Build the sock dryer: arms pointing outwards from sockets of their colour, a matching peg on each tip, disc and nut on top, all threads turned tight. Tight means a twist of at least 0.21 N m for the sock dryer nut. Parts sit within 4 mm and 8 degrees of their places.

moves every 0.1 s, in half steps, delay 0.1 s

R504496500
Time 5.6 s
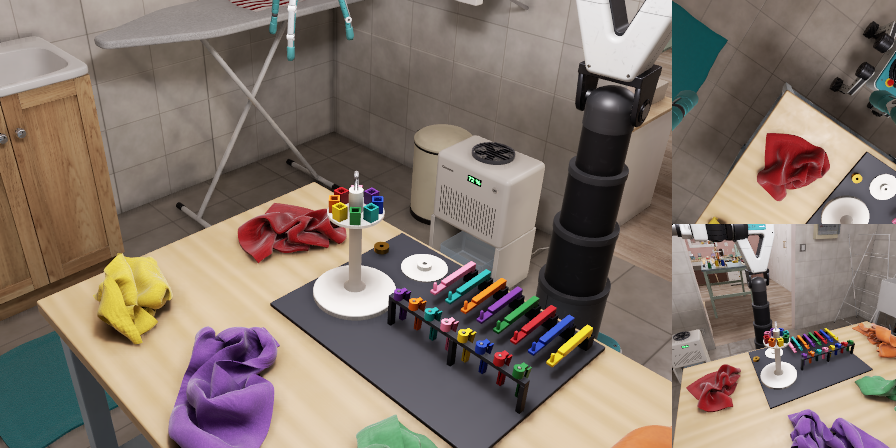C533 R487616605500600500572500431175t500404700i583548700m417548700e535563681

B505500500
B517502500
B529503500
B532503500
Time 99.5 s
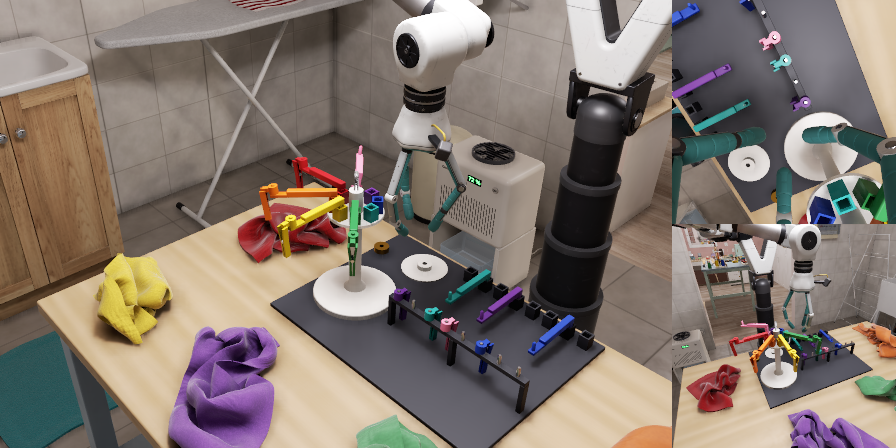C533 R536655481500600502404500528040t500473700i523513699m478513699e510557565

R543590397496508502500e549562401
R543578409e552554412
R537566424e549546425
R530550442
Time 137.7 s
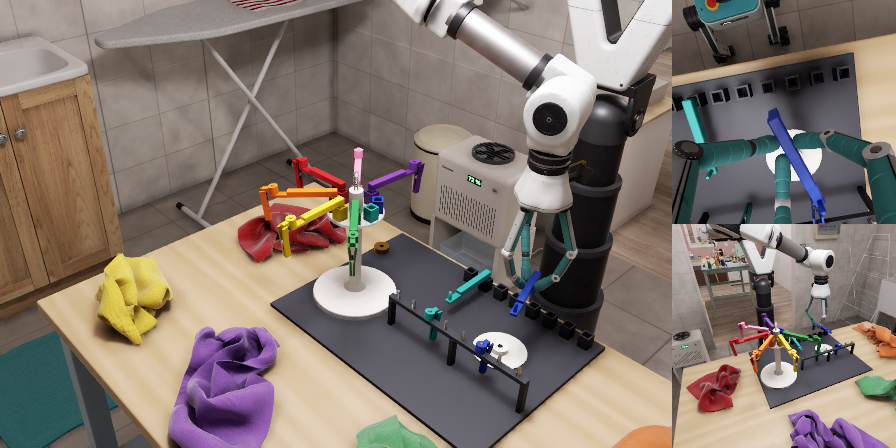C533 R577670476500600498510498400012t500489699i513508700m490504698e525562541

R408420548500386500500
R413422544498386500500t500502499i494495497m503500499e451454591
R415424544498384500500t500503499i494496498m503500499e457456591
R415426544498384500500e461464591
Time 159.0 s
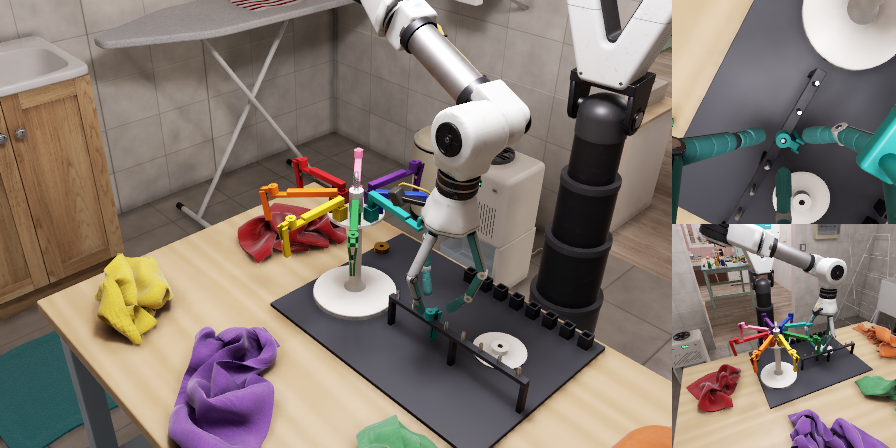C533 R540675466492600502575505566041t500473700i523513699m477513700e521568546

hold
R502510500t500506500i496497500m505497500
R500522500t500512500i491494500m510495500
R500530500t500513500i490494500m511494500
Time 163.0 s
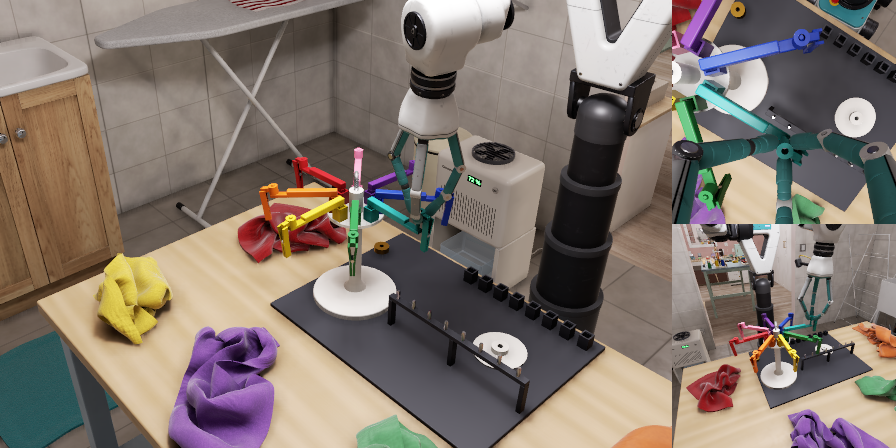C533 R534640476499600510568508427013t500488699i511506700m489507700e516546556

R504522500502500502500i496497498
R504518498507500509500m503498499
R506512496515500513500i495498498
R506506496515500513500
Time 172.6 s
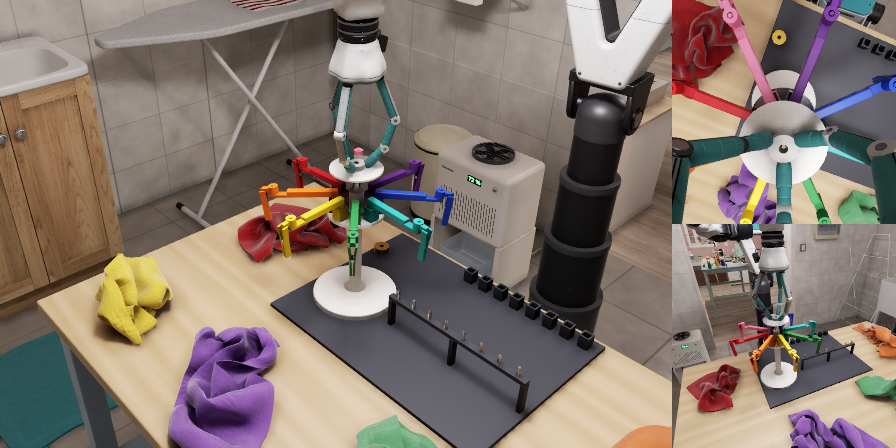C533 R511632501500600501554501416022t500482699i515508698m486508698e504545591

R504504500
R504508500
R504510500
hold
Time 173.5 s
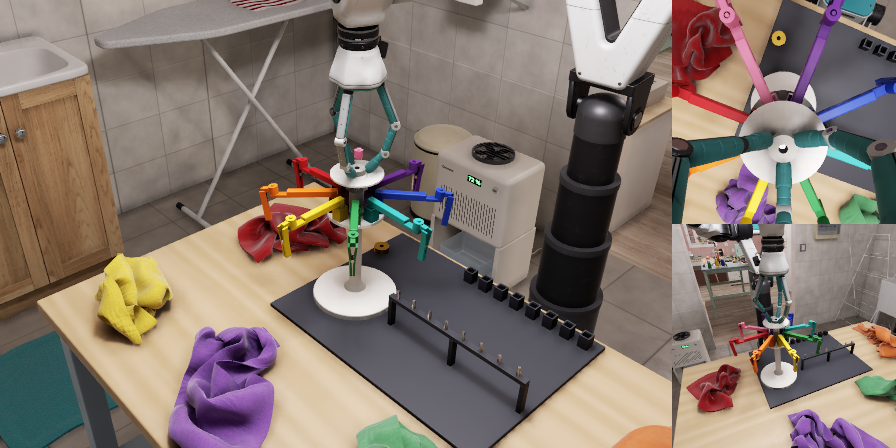C533 R511635501501600501554501416022t500482698i515508698m485508698e504546591

R502538500
R504538500
R504526500
R504512500
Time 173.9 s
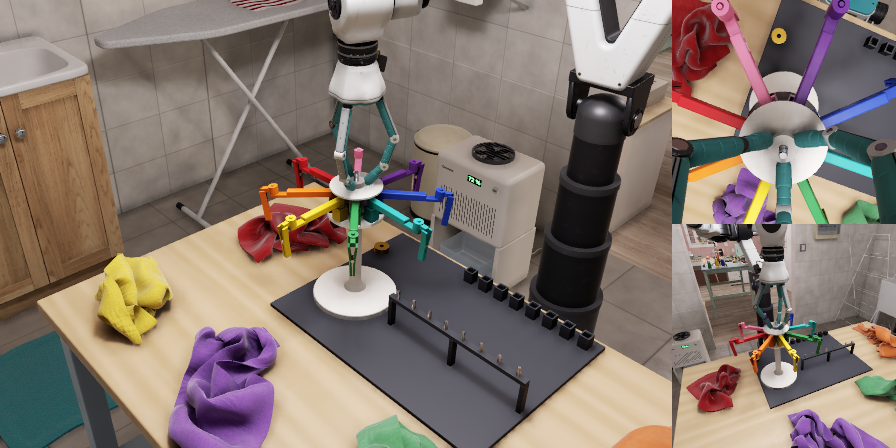C533 R511641501501600501555501416022t500482698i515508698m485508698e504549590

hold
hold
hold
Rm508493497
R502500500
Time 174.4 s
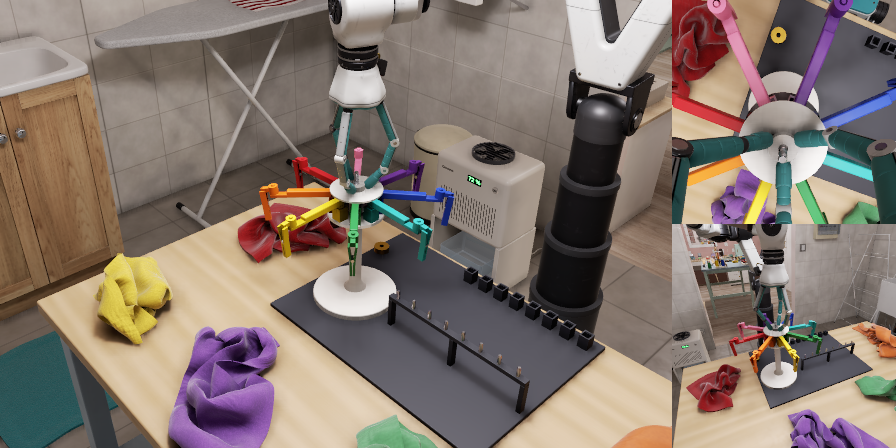C533 R511642501501600501555501416022t500482698i515508698m486508698e504549590

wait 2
Rt500505499i495496499m504496499
Rt500500501i499500500m500500501
Rt500499500i501500500m499500500
Rt500498500i501501500m498501500
Rt500498499i502501499
Rt500497500i503501500m497502500
Rt500491500i509506500m489506500
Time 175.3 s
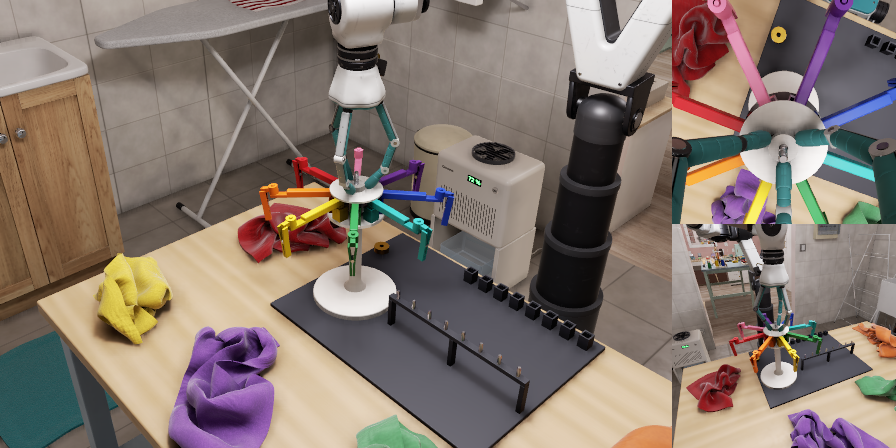C533 R511642501501600501554501416027t500479699i518509698m484509698e504549590

Rt500488501i511507501m484509501
Rt500487501i512508501m483510502
Rt500491501i509506501m487508502
Rt500494501i506504501
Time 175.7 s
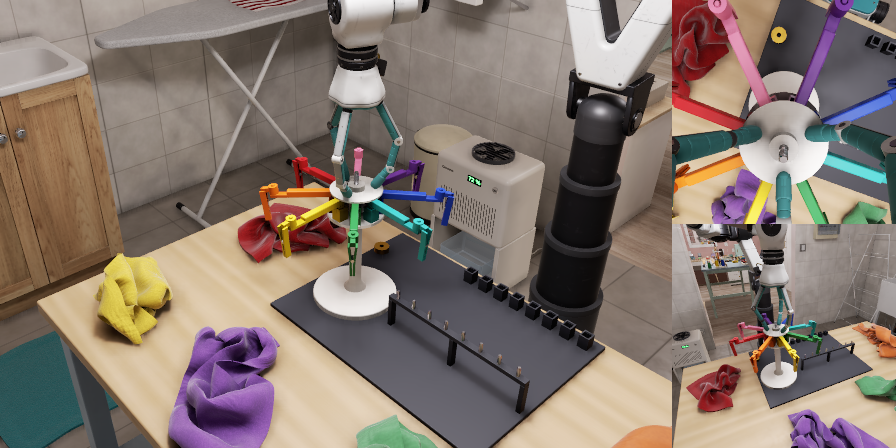C533 R511642501501600501554501416055t500466699i529516699m471517698e504549590

Rt500499500i502501501m496502501
Rt500505499i495497499m504498500
Rt500510498i488493498m512493499
Rt500512497i484491496m516491497
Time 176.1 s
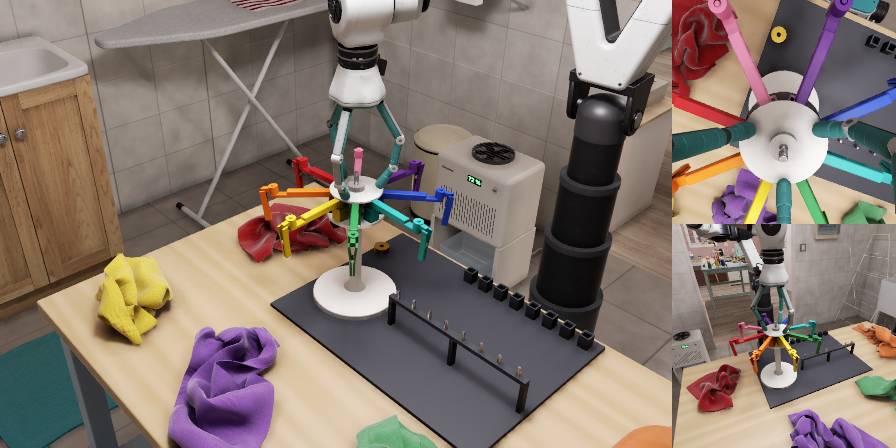C533 R511642501501600501554500416057t500466699i530517699m468518699e504549590

Rt500510498i487493497m515492497
Rt500494502i507504502m494504502
hold
R504490498m488507503
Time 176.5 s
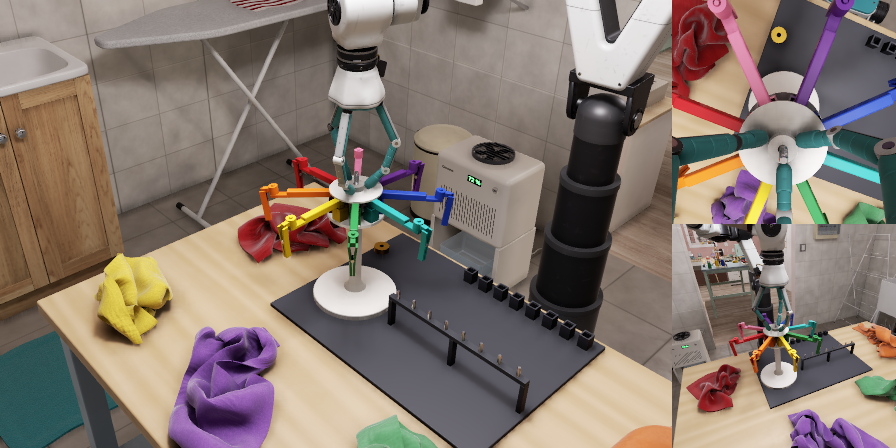C533 R511642501501600501554501416032t500475697i518510697m482511697e504549590

R504480500t500496501i505503501m492504502
R502464498t500499500i502501500m494503501
R502448498m499500500
R509436513m501499500
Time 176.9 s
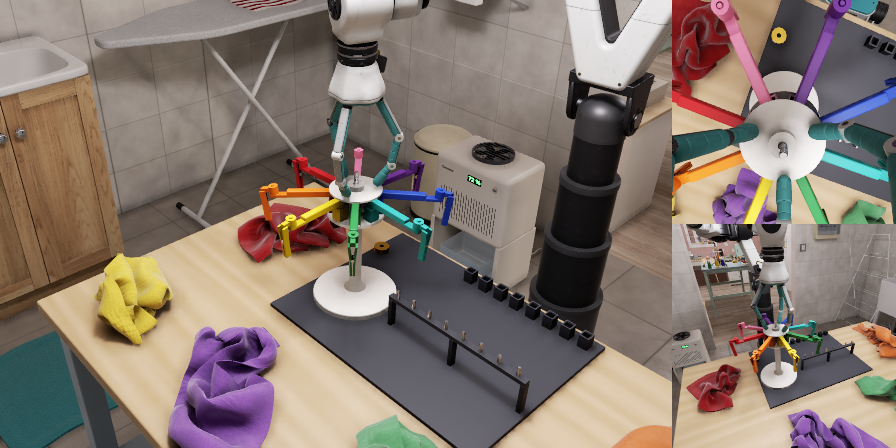C533 R511639501501600501555501416056t500466700i529517700m469518700e504548590

R520430533t500501500e503466538
R535442565m502499500
R551470596
R558508614
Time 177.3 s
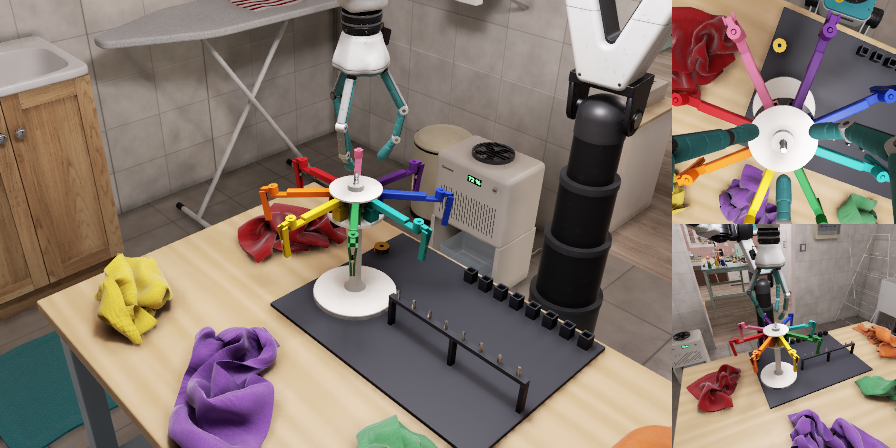C533 R514628508500600501554501416055t500467700i529517699m471517700e504542600

R560544619500500500500e494528606
R554572612e497540596
R551592602500502500500e498552588
R546608589500506502500e499560574
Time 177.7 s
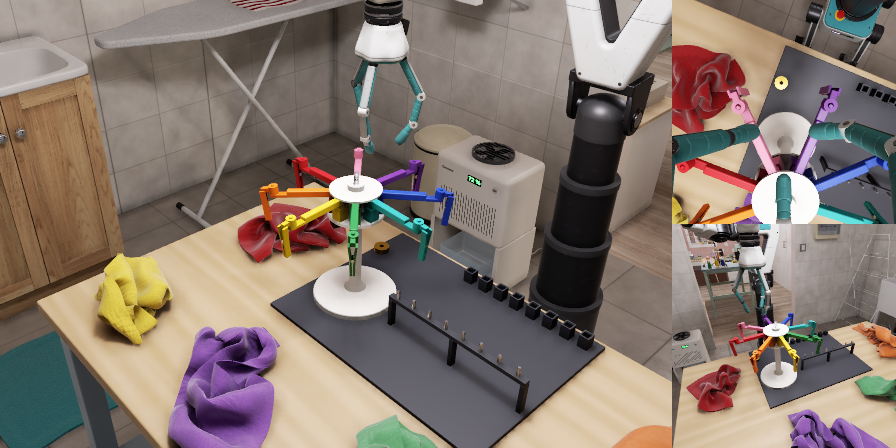C533 R523636528500600500554500416054t500467700i529517699m471516700e503548617

R541618577498512504500e499568566
R535628565496520504500e502574552
R528634552494524506500e501576544
R518640535492526505500
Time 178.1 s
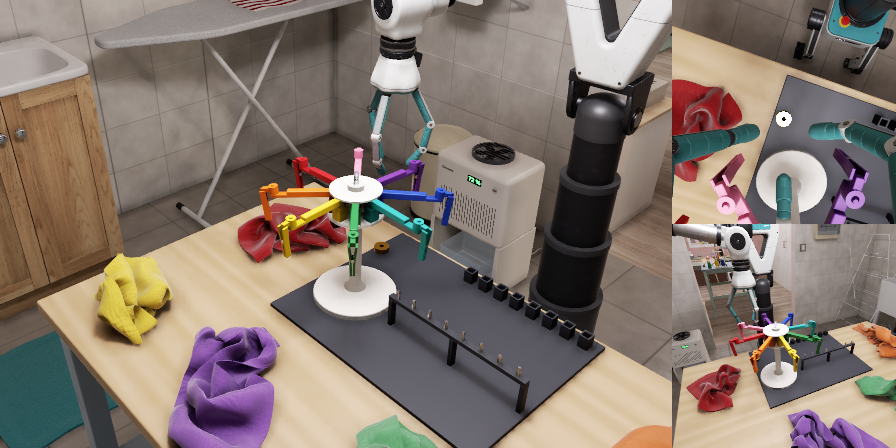C533 R529657541498600499547500412054t500467700i529517699m471516700e503560625

R509640515490528505500e503592516
R498630496490526505500
R490610477492520505500
R484580467494514506500
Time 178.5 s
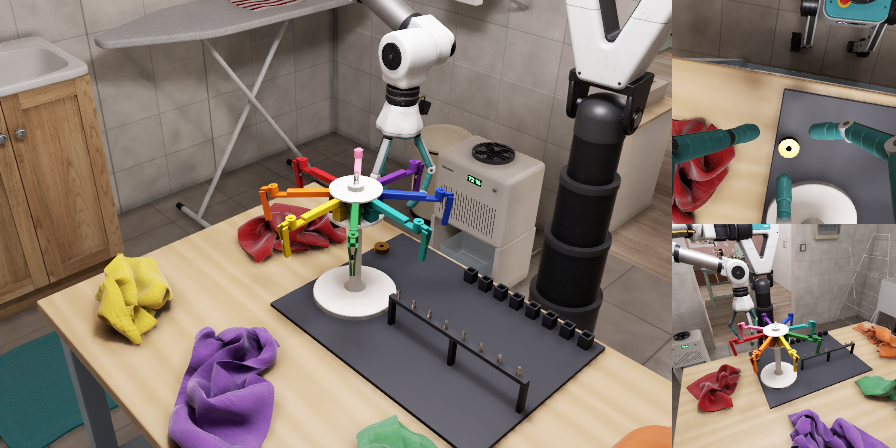C533 R530680543495600495533497406054t500467700i529517699m471516700e503574624

R483556463496510504500
R486532471
R493514483
R498504494
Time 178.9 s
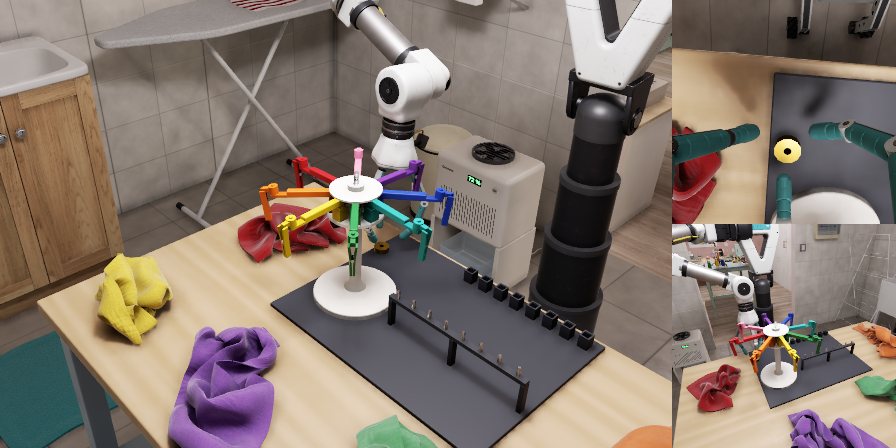C533 R526690537493599493528495404054t500467700i529517699m471516700e502578618

hold
hold
R500510494t500503500i498499500m503498500
R499522490t500509500i493496500m508496500
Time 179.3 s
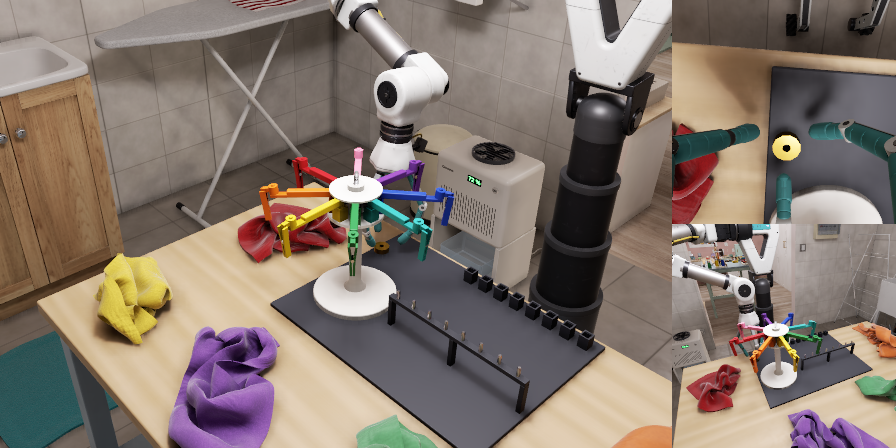C533 R526691536492599493528495404054t500467700i529517699m471516700e502579618

R497528488t500513500i490494500m511494500
R497526490t500512500i490494500m511494500
R498516496t500506500i496498500m505497500
Rt500501500i496498500m503498500
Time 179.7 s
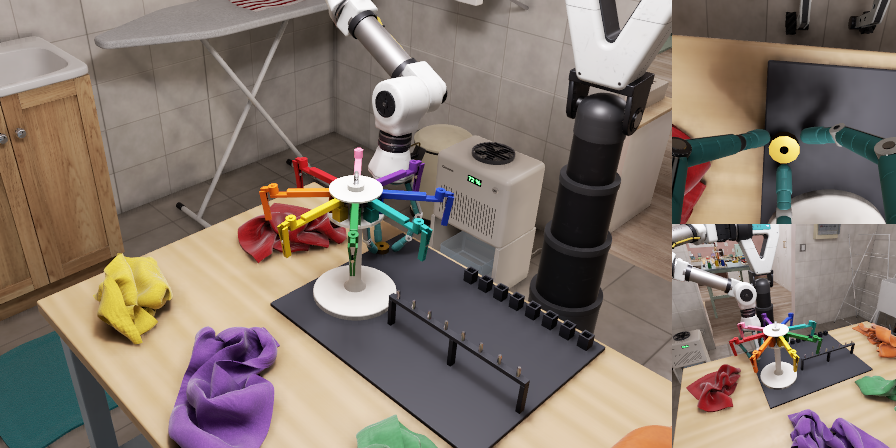C533 R525695535493599493528495404028t500481700i519511699m483510700e502581615

Rt500503499i497499499m504498498
Rt500507498i492495498m510494497
Rt500511497i488493496m513492495
Rt500510497i488493496
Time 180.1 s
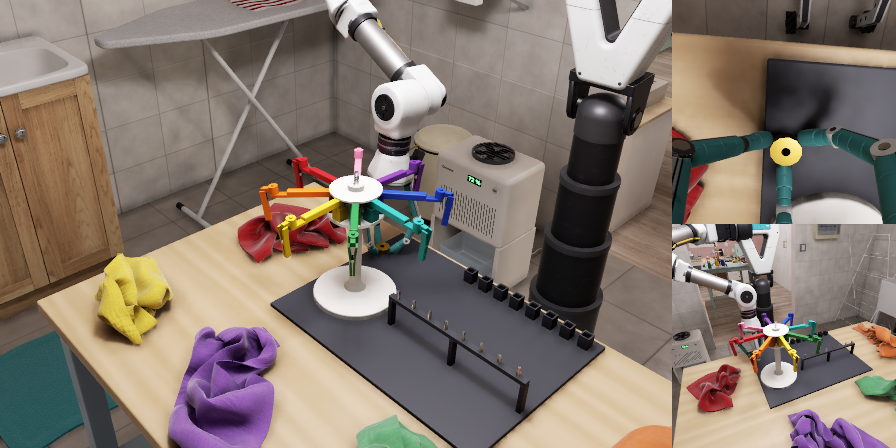C533 R525696535493599493528495404026t500482699i518510699m484509699e502581615

R502498500
R504494500m512493496
R506486502
R508476505i488493496
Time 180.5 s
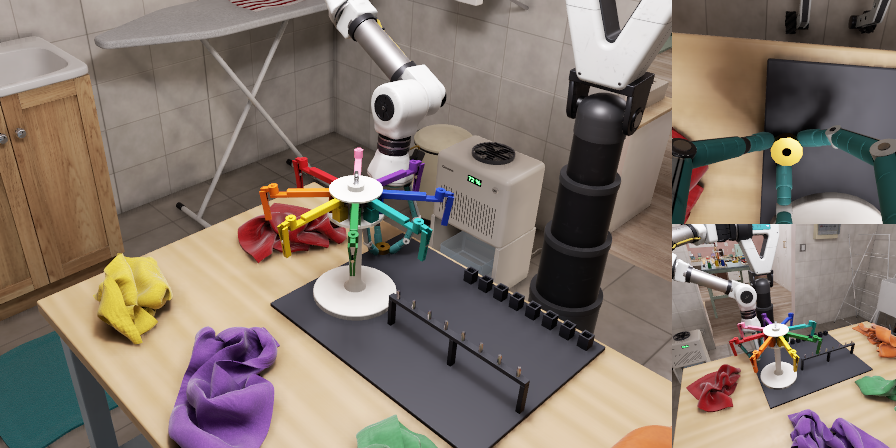C533 R525696535493599493528495404024t500483699i518510699m485509699e502581616

R510466507
R511456509
R515434515500494500500e500462530
R517410517502484500500
